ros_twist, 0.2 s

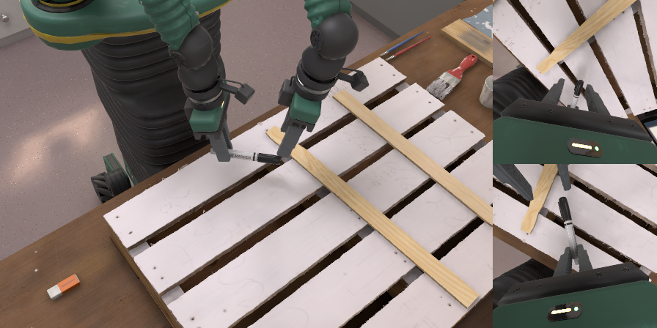R 451 -48 191, 14 16 -98, 77 -64 0, 15. L 514 53 234, -12 -15 -98, 77 -64 0, 50. Camera 1023 -368 1004, -51 33 -79, 51 86 3

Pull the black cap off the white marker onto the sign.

right_twist: {linear: {x: -0.039, y: 0.009, z: 0.002}, angular: {x: 0.01, y: -0.02, z: 0.12}}
right_gripper: {position: 0.000}
left_twist: {linear: {x: -0.010, y: -0.018, z: -0.012}, angular: {x: -0.01, y: 0.04, z: 0.12}}
left_gripper: {position: 0.050}
